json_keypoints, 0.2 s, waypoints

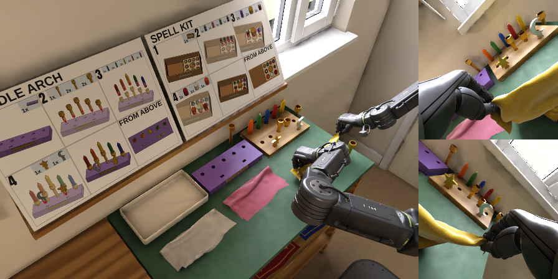R 521 -133 115, 14 0 -99, 99 0 14, 0, tips 12 38 104, 18 43 106, 3 41 107, -11 38 102, -24 40 92. L 522 111 112, 14 0 -99, -99 0 -14, 0, tips 13 -34 105, 18 -41 105, 3 -39 105, -10 -38 102, -24 -39 92. Base. Camera 120 905 1091, 53 -45 -72, -65 -76 0
{"right": {"points": [504.4, -133.2, 234.1, 511.0, -132.8, 113.9, 530.8, -132.9, 116.6], "thumb": [12.1, 37.6, 103.7], "index": [18.4, 42.5, 105.6], "middle": [2.5, 41.0, 106.5], "ring": [-11.0, 38.0, 101.7], "little": [-23.6, 40.0, 91.9]}, "left": {"points": [505.2, 111.6, 230.9, 512.0, 111.4, 110.6, 531.8, 111.3, 113.4], "thumb": [13.0, -33.6, 104.7], "index": [18.3, -41.5, 105.3], "middle": [2.9, -39.0, 105.3], "ring": [-10.4, -38.3, 102.5], "little": [-23.5, -39.4, 92.0]}, "base": [0.0, 0.0, 0.000]}

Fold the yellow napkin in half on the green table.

{"right": {"points": [532.7, -141.2, 201.4, 542.3, -141.4, 81.4, 562.0, -141.4, 84.6], "thumb": [18.9, 75.5, 76.7], "index": [14.2, 17.7, 91.7], "middle": [5.6, 25.4, 96.9], "ring": [-11.0, 37.9, 101.6], "little": [-23.5, 40.0, 91.9]}, "left": {"points": [539.6, 104.7, 197.9, 543.2, 104.2, 77.6, 563.1, 104.1, 79.8], "thumb": [19.7, -74.8, 75.9], "index": [14.3, -16.3, 90.3], "middle": [5.1, -26.9, 97.4], "ring": [-10.4, -38.5, 102.5], "little": [-23.4, -39.9, 91.7]}, "base": [0.1, -0.5, 0.000]}
